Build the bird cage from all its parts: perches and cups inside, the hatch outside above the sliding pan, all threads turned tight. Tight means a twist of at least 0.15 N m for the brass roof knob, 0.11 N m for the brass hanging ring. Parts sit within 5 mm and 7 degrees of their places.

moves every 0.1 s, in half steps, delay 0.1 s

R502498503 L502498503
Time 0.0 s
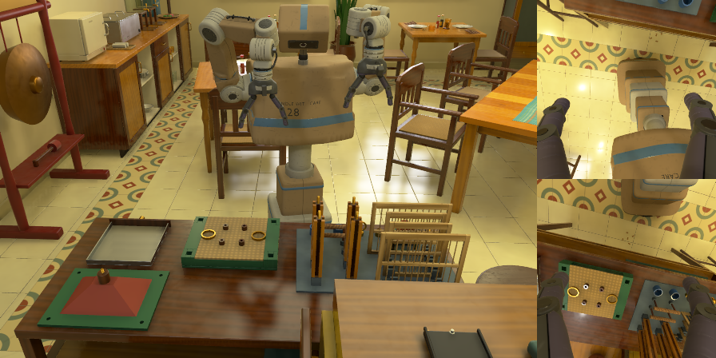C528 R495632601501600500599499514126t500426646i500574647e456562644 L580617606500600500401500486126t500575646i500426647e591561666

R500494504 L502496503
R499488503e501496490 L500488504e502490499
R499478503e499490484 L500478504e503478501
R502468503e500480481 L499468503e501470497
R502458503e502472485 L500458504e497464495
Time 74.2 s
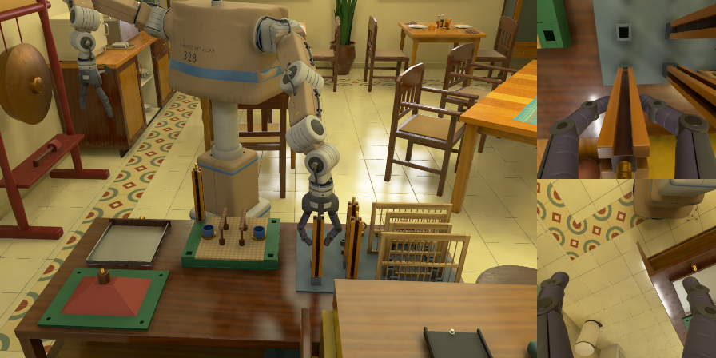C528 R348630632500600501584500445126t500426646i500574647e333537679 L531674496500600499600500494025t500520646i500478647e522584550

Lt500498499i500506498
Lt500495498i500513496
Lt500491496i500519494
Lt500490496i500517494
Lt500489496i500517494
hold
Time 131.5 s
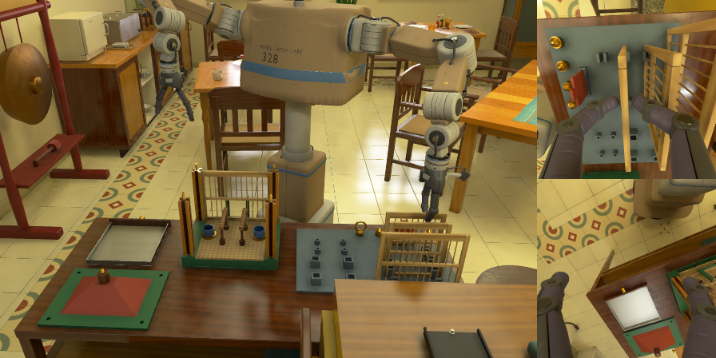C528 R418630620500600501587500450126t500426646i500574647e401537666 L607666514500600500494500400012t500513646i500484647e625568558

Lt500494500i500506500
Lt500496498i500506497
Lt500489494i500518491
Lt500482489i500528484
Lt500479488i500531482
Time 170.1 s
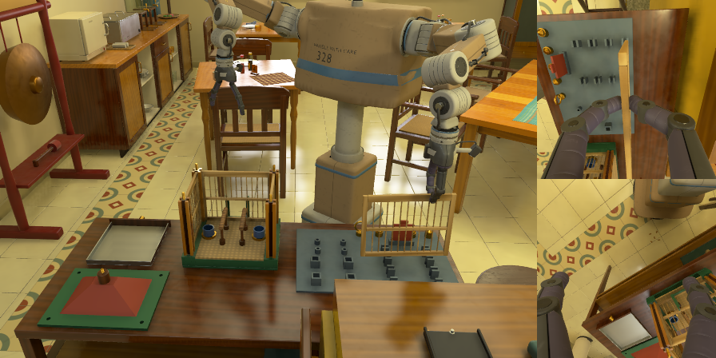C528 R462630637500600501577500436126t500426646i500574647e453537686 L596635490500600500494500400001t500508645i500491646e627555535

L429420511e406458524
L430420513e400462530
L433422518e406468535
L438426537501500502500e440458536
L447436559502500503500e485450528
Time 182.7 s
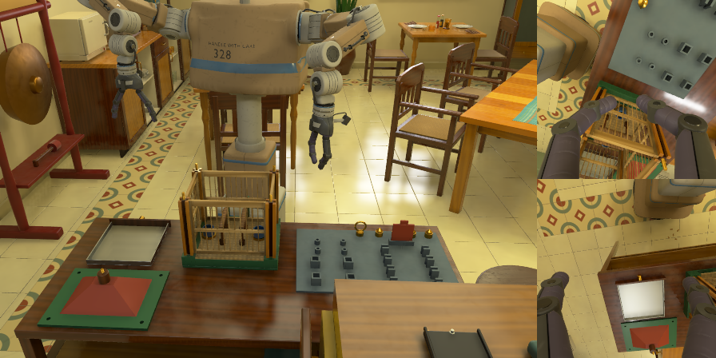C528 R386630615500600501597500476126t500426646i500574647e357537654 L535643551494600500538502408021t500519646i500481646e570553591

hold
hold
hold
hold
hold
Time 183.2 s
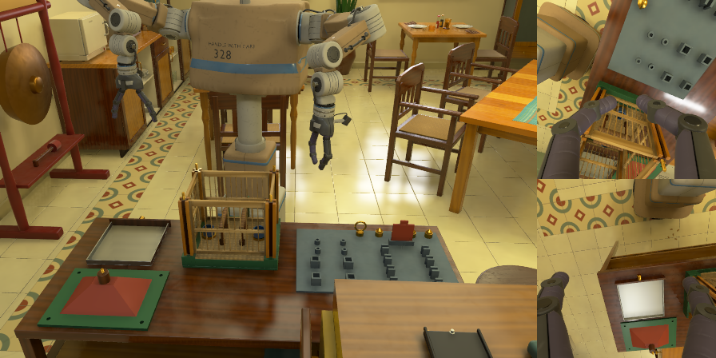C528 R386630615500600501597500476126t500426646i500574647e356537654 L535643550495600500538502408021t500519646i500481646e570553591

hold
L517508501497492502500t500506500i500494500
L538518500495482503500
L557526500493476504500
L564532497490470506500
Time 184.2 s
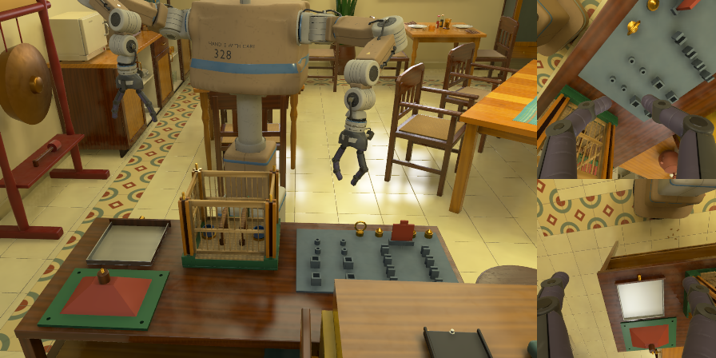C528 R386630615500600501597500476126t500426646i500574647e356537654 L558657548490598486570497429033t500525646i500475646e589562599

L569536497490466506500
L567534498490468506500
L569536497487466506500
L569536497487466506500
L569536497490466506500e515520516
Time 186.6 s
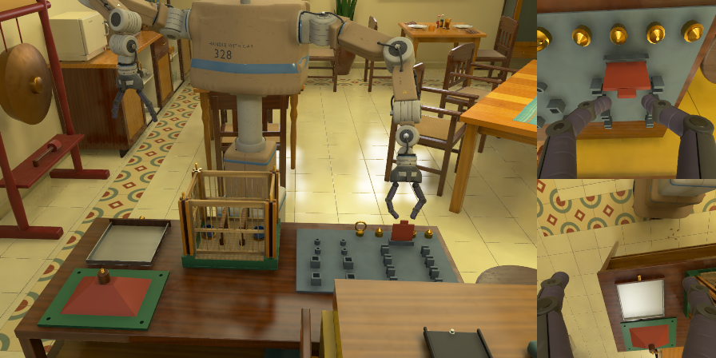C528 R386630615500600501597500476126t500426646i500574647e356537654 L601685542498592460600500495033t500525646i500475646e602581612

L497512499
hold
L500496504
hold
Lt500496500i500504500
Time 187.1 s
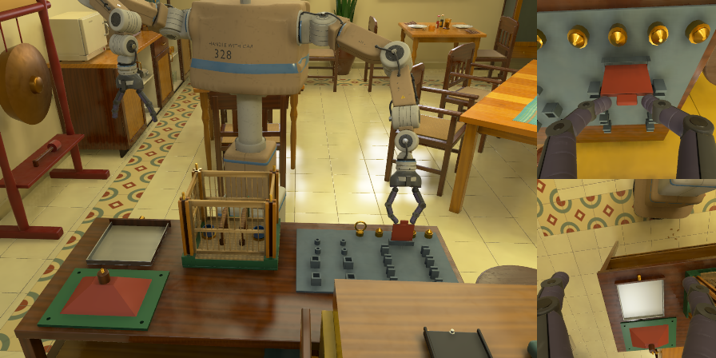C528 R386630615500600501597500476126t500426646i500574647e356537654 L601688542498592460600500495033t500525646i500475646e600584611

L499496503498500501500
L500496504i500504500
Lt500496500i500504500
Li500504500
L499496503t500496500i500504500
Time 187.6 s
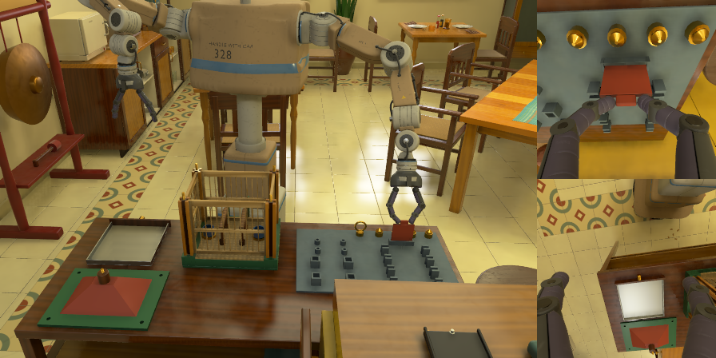C528 R386630615500600501597500476126t500426646i500574647e357537654 L602688542497591459600500495023t500520646i500480646e600584611

Lt500501500i500501500
Lt500496498i500508497
Lt500491496i500515494
Lt500487495i500519492
Lt500488496i500517493
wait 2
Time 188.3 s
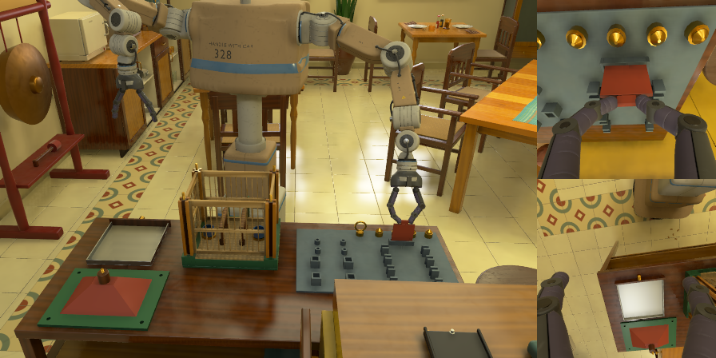C528 R386630615500600501597500476126t500426646i500574647e357537654 L602688542497591459600500495019t500518645i500483646e600584611

Rt500512500i500488500 L498466504
L492438505
Rt500510499i500490499 L464430518
Rt500507499i500490499 L433440533
Rt500506500i500489500 L408452541497500499500e517470515
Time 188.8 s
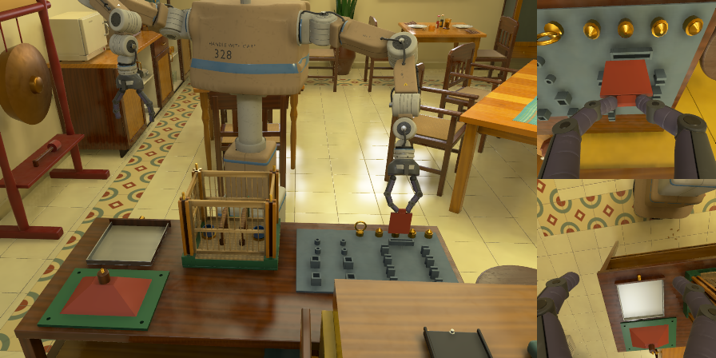C528 R386630615500600501597500476106t500438646i500561647e356537654 L597677544498591459600500495019t500518645i500483646e604577615

Rt500506500i500495500 L400466544e504480502
Rt500506500i500495500 L398472545e496492493
Rt500498500i500494500 L397474546
Rt500509501i500476499 L397474546500500500500
Rt500503500i500499500 L397472546498500501500
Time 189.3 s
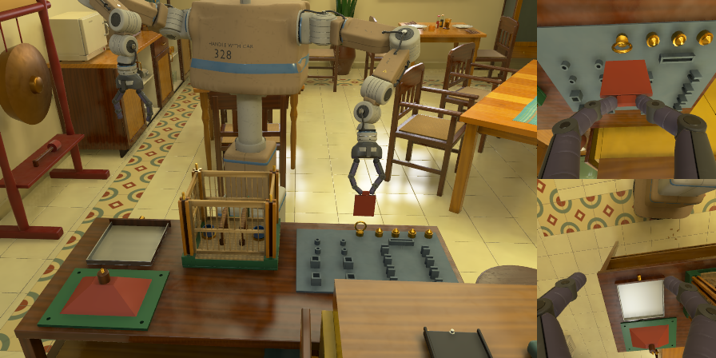C528 R386630615500600501597500476088t500445646i500549647e357537654 L570668555498591458600500495018t500518645i500483646e606573616

Ri500506500 L398472548
L398472548e444494441
L397472546500500500500e427488425
L397474543
L393476541
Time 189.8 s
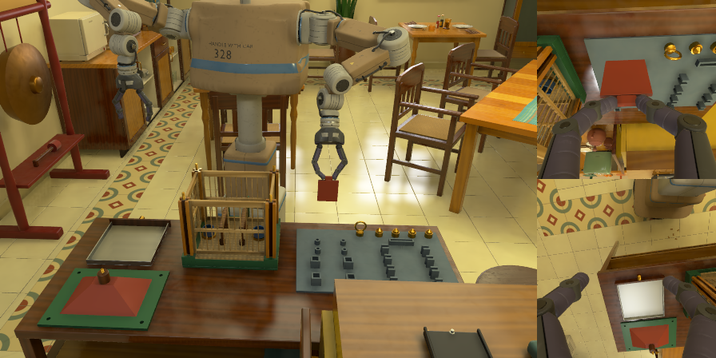C528 R386630615500600501597500476085t500449646i500550647e357537654 L543661567498590456600500495018t500518645i500483646e595572603

L394478534498500501500e365480429
Re501500497 L389478527e340458437
L389480523499498498500e332450459
L388484514e345456482
L389490511e362474499
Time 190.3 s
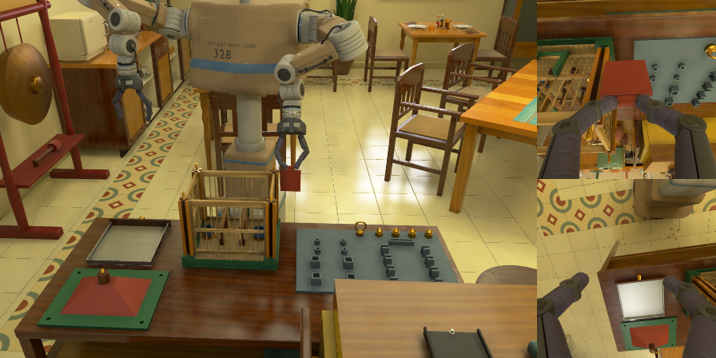C528 R386630615500600501597500476085t500449646i500550647e357536654 L513657574498589455600499495018t500518645i500483646e557564586

L388486509498500501500e380480512
L390486505e392482520
L394490500e403494526
L401494496e423506525
L421496495e445510521
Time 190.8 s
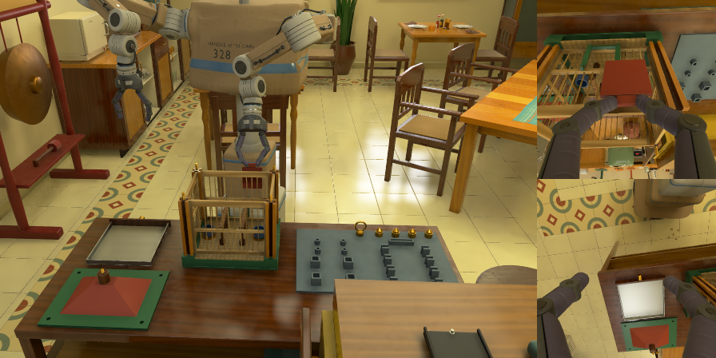C528 R385630615500600501597500476085t500449646i500550647e357537654 L483654574499589454600499495018t500518645i500483646e524558590

L447498495
L476498499498500501500
hold
hold
hold
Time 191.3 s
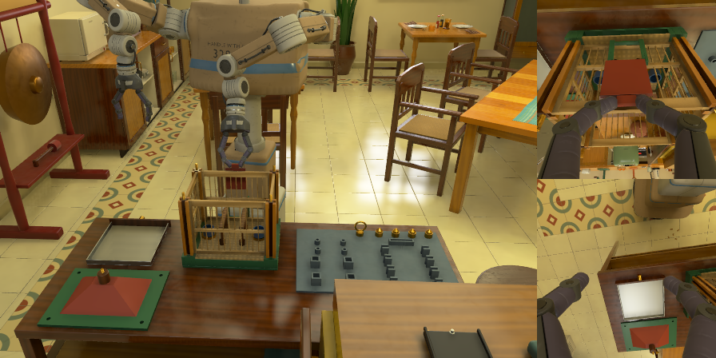C528 R386630615500600501597500476085t500449646i500550647e357537654 L473654573499589454600499495018t500518645i500483646e514560594

hold
hold
R504496502
R507496503 L507498500
hold
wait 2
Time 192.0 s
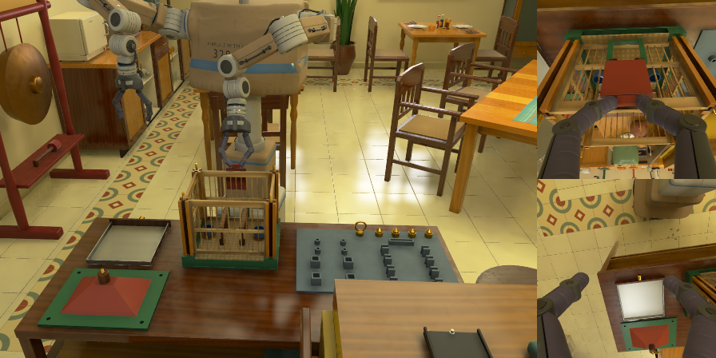C528 R386630615500600501597500476085t500449646i500550647e357537654 L473654572498589454600499495018t500518645i500483646e515560593

hold
L504498502
L503502501498500501500
L504506500496500500500
L506508501
L504508502496502500500
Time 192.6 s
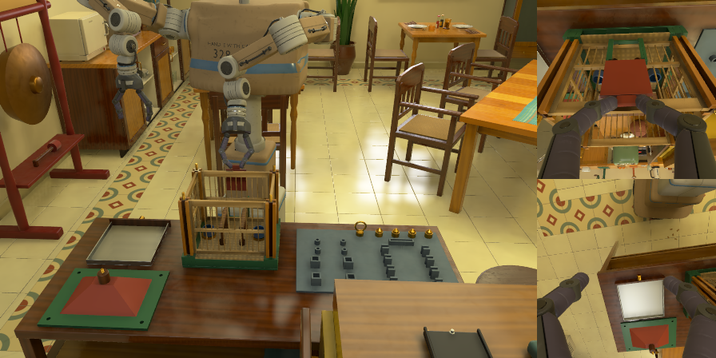C528 R386630615500600501597500476085t500449646i500550647e357537654 L473655572498588453600499495018t500518645i500483646e514561593

L504508502
R504496502 L504508502496500500500
L504508500
L504506500497500499500
L503504498
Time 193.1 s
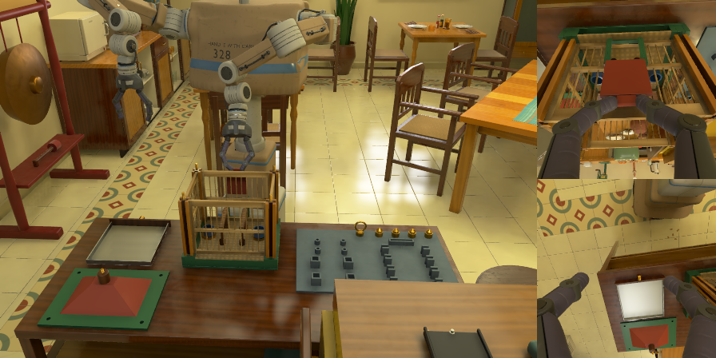C528 R386630615500600501597500476085t500449646i500550647e357537654 L474658572498587450600499495018t500518645i500483646e513563594

L501504494498500501500
L502502492
L503498493
L503498493
L502498492
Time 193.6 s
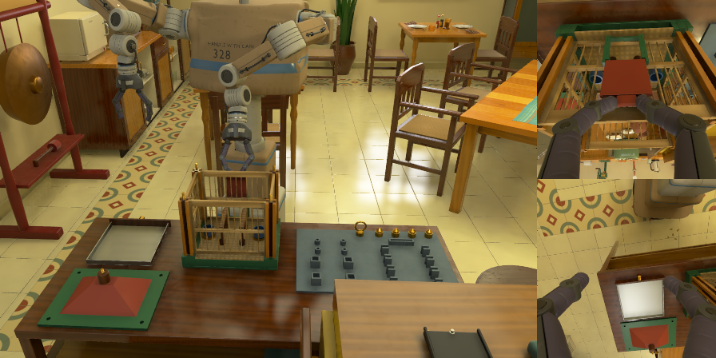C528 R386630615500600501597500476085t500449646i500550647e357537654 L473660570498586449600499495018t500518645i500483646e514565594

L504502495
L503506498
L503508501
L502506503
L504506502
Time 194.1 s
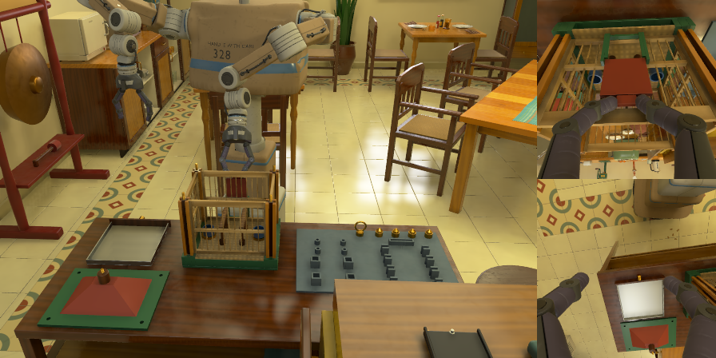C528 R386630615500600501597500476085t500449646i500550647e357537654 L473661568498586449600499495018t500518645i500483646e514566593

L504506502
hold
hold
hold
hold
L501508497507500500500
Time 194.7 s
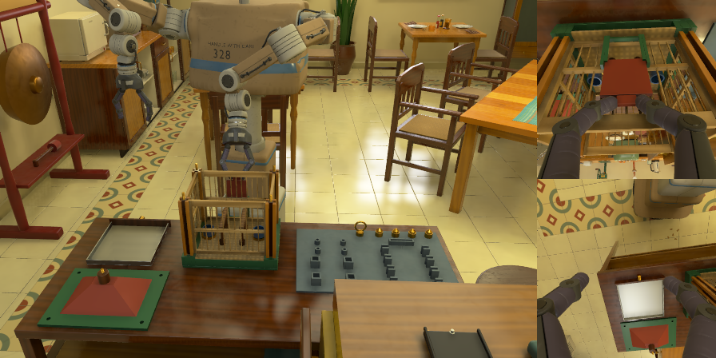C528 R386630615500600501597500476085t500449646i500550647e357537654 L473663568498586449600499495018t500518645i500483646e514567593

L500520493513500499500
L503526493512500500500
L502530496509500499500
L503534501e504534500
L503534501503500501500e507540500
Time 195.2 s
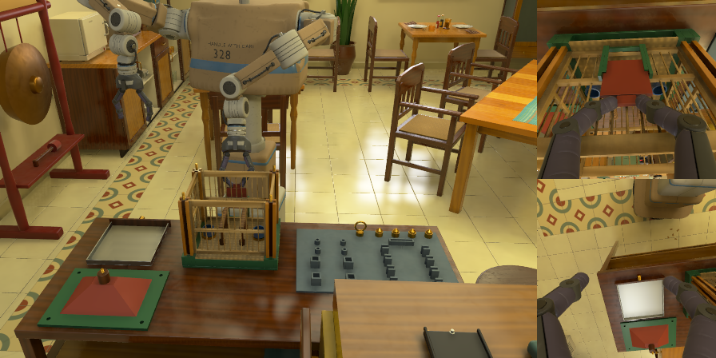C528 R386630615500600501597500476085t500449646i500550647e357537654 L473670567499590457600499495018t500518645i500483646e515571593

L503528501503500501500e506528501
L503520501503500501500e499516503
L503514501
L502508503t500488495i500516494
L504504502
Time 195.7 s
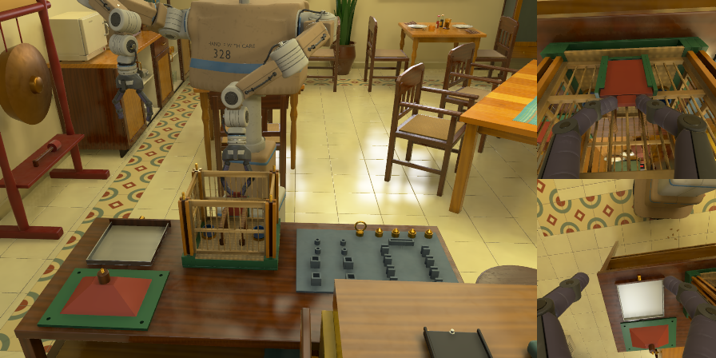C528 R386630615500600501597500476085t500449646i500550647e357536654 L473677567499591459600499495018t500518645i500483646e515577593

hold
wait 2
Lt500494498i500508498
Lt500501500i500501500
Lt500502500i500498500
Lt500503500i500497500
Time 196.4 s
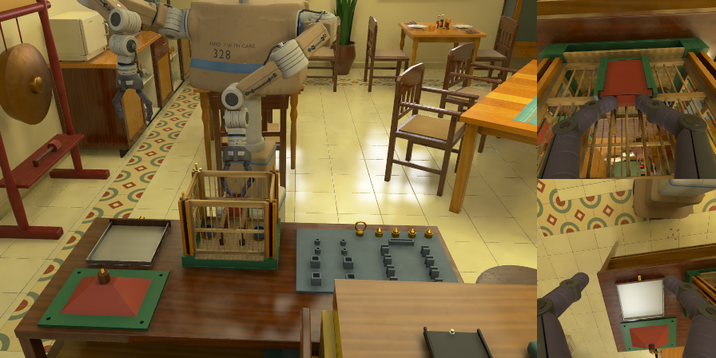C528 R386630615500600501597500476085t500449646i500550647e357536654 L473677567499591459600499495020t500519645i500482646e516578593

hold
hold
Lt500501500i500498500
hold
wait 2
R488508503498508501500t500507500i500494500 L503484524
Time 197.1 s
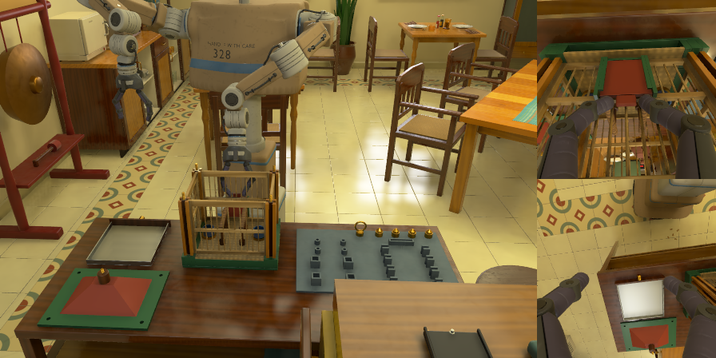C528 R386630615500600501597500476085t500449646i500550647e357536654 L473677567499591459600499495027t500522645i500478646e516578593

R472520504497518502500t500513500i500488500e481528507 L507470545500502500500
R457530506495526503500i500488500e472542513 L514460553500512500500t500501500i500499500
R447536505494530506500i500488500 L522458546500522500500
R446538504493532507500t500505500i500488500 L530466529502530499500
R444540502493534507500t500502500i500496500 L534472512502534499500t500501501
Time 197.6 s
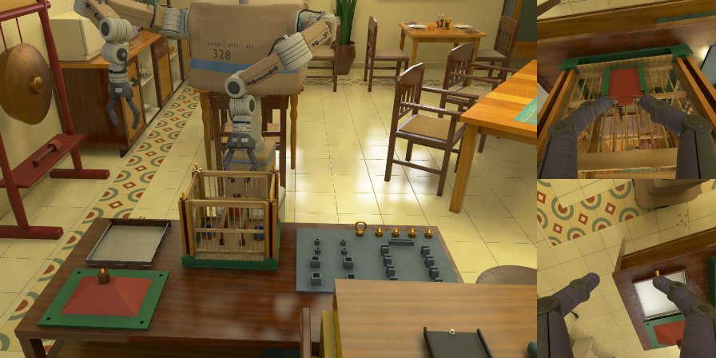C528 R375638615497600497590501457058t500461646i500536647e351543657 L476669577494591459599499483029t500523645i500477646e519573591

R443542503492534505500t500514498i500481496e477542519 L532476506502536499500
R444540505492532505500t500505500i500497500e478548518 L530478507502536499500
R442540506493534507500t500504500e480544517 L531478509502536499500e557470490
R441540504493534507500e485544514 L532476506502536499500
R441540504493534507500 L532476506502536499500
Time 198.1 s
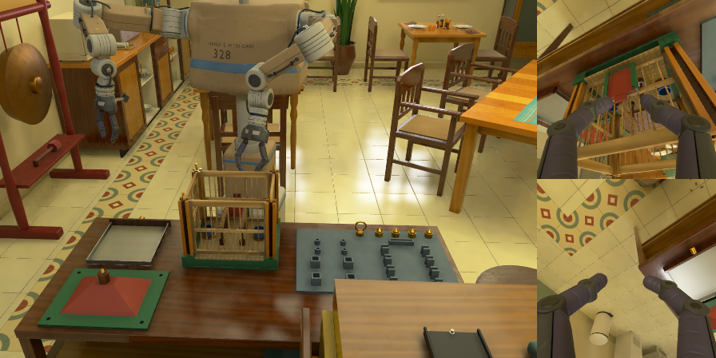C528 R358650615491599493572502430041t500470646i500528646e345554662 L484663579482592464587498451030t500524646i500477646e533565587

R444540505492532505500 L532478506503536501500
R446538504492532505500e492538510 L532478506503536501500
R450534503494530506500e494536506 L529476505502536499500e568488502
R462526503496522505500e500522500 L529478505500536500500e571500505
R473518503495516503500 L530478507500536500500e572498509
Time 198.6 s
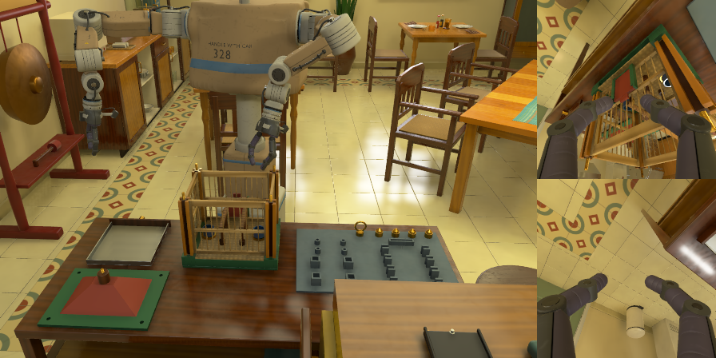C528 R343661616484598492549501413042t500470646i500529647e342564666 L491658580472592473566499425030t500524646i500477646e551559586

R489506502497508502500 L532478506502536499500
R499500503 L529476505502536499500
L529476505502538499500
L530478507500538500500
L530478507500536500500
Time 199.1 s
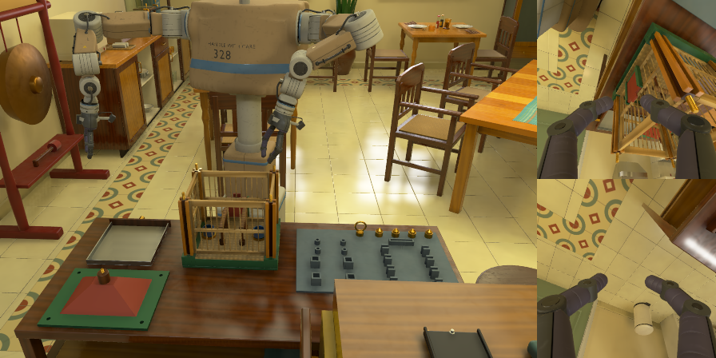C528 R340663616482598491544500410042t500470646i500529647e342566667 L498652581465593485537499407030t500524646i500477646e568557590

L529476505502534499500e546502516
L528478504502534499500
L528480504502532499500
L522484505502526499500
L515488505500518500500
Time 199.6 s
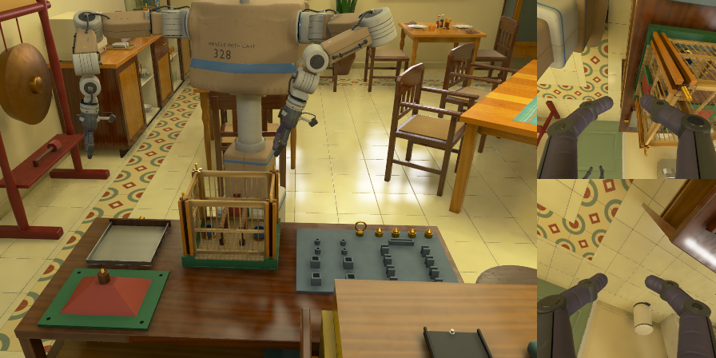C528 R340663616482598491544500410042t500470646i500529647e342566667 L506647583463593497507500400030t500524646i500477646e579556594

hold
L504496502500502500500
hold
hold
hold
B500498505
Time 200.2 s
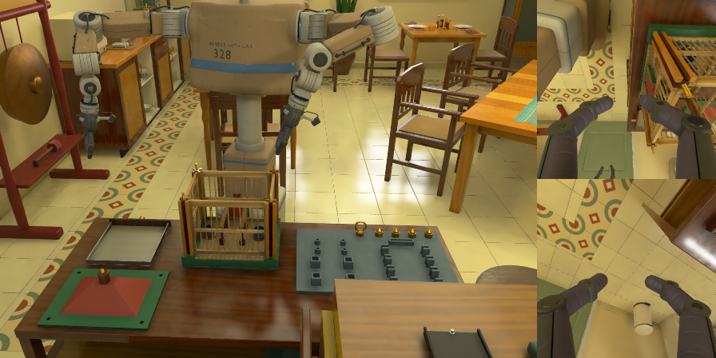C528 R340663616482598491544500410042t500470646i500529647e342566667 L507646583463593500501500400030t500524646i500477646e581555595

B500495513
B500491522
B500487532
B501484541
B501481549
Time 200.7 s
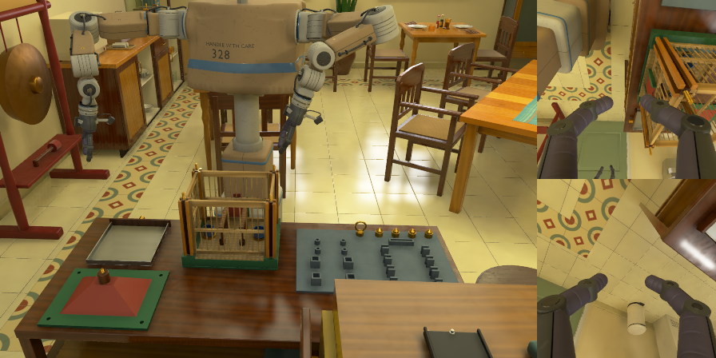C528 R341663608483598490550500413042t500470646i500529647e340566659 L510646586463593497507500400030t500524646i500477646e582555602

B501478556
B502475562
B502472568
B502470574
B502469577
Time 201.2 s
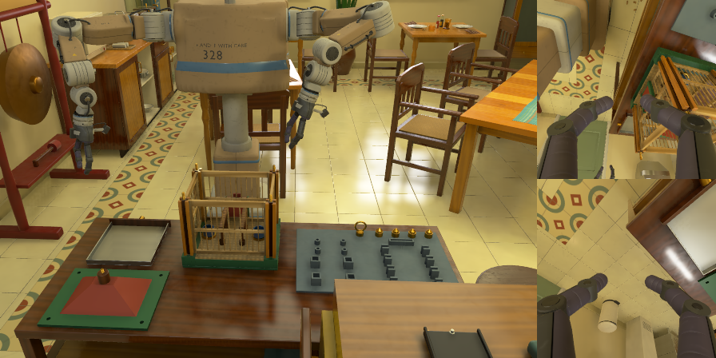C528 R348663581486598486567500426042t500470646i500529647e335566630 L517646596464593489529500404030t500524646i500477646e584555628

B503468581
B503468583
B502468581
B502467581
B503468580
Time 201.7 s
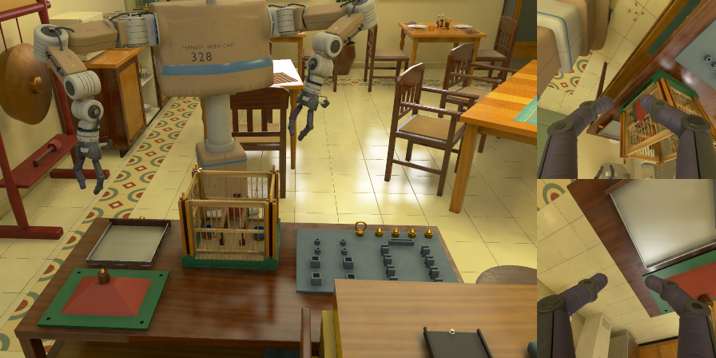C528 R366663548490598483586500449042t500470646i500529647e340566591 L523646612469593479556500417030t500524646i500477646e578555663

B503470577
R501496502 B502471574
B501473567
B501475562
B501478554
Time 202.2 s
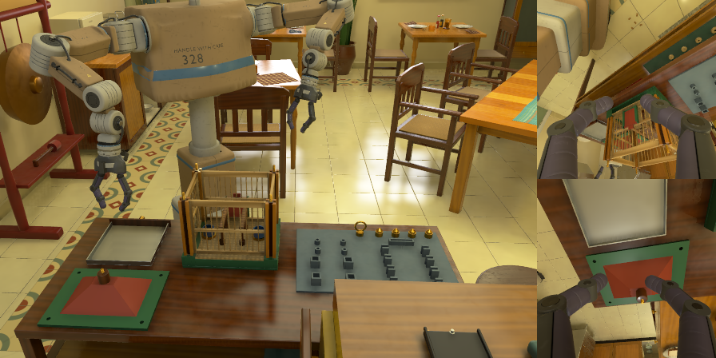C528 R392663523496598481597500476042t500470646i500529647e354566557 L524646628476593471577500436030t500524646i500477646e563555693

B501481548
B501484539
B501488531
B501492522
B500495512
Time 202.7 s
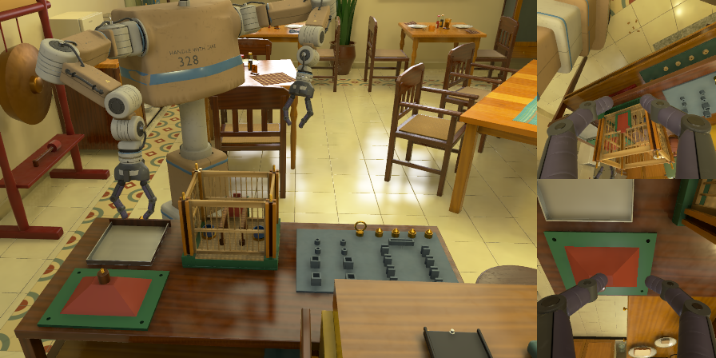C528 R409663511499598480600500492042t500470646i500529647e367566539 L523646638481593468586500450030t500524646i500477646e550555708

hold
hold
hold
hold
R483510485
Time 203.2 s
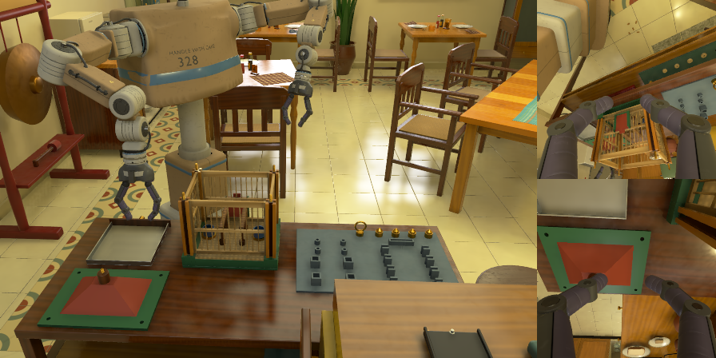C528 R412663510499598480600500494042t500470646i500529647e368566537 L522646639482593467587500452030t500524646i500477646e548555710

R464526466
R449538449
R440546438
R436548436
R440546438
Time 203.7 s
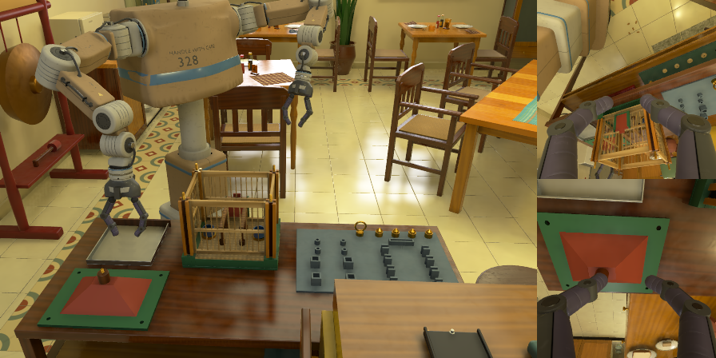C528 R402671500499598481600500494042t500470646i500529647e366570538 L522646639482593467587500452030t500524646i500477646e548555709

R453534452497502499500
R466522469
R484508486
R494500499
hold
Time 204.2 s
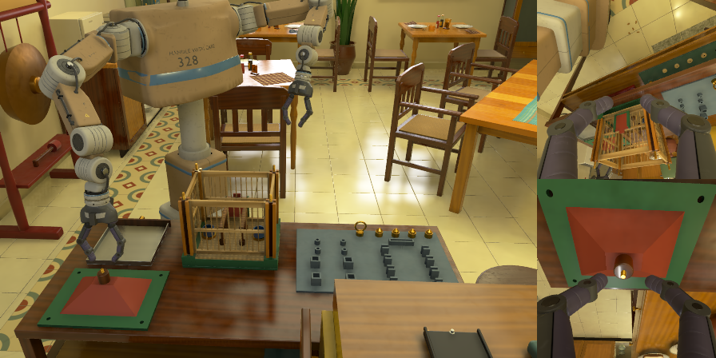C528 R391680488499598480600500493042t500470646i500529647e368576538 L522646639482593467587500452030t500524646i500477646e548555710

hold
hold
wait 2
R502496503
hold
hold
